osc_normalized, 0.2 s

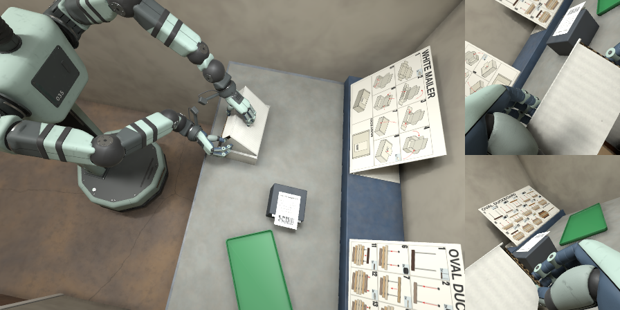R 667 17 924, 91 37 -16, 38 -93 1, 2, tips 12 34 104, 19 47 105, 3 51 103, -10 54 101. L 678 115 949, 10 -3 -99, -96 26 -11, 72, tips 13 5 104, 17 -79 105, 3 -79 105, -11 -80 102. Base. Camera 736 -357 1744, -5 38 -92, 96 26 5

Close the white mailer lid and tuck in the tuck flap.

[0.000, -0.002, 0.000, 0.000, 0.000, 0.000, 0.90, -0.003, -0.011, 0.003, -0.007, 0.008, 0.001, 0.000, 0.006, 0.000, 0.000, 0.007, 0.000, 0.002, -0.003, -0.001, 0.000, 0.000, 0.000, -0.41, -0.005, -0.009, -0.001, 0.006, -0.001, 0.004, 0.000, 0.000, 0.000, 0.000, 0.000, 0.000, 0.000, 0.000, 0.000]
